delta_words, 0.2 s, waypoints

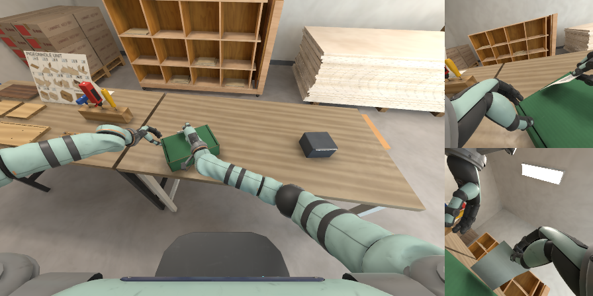R -154 448 454, -38 50 78, -22 -87 45, 0, tips 13 37 103, 18 44 105, 4 44 106. L -272 480 429, 51 85 17, 31 0 -95, 36, tips 13 -15 105, 17 -63 105, 3 -64 106. Base. Head 0 49. Camera 610, 0 78 62, 100 0 0

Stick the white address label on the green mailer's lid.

R right 6 down 18 near 12 tipaway 0t503526485i498479487m501486492 L right 3 away 1 tipaway 0 open 1t500500500i500500500m500500500 B500500500
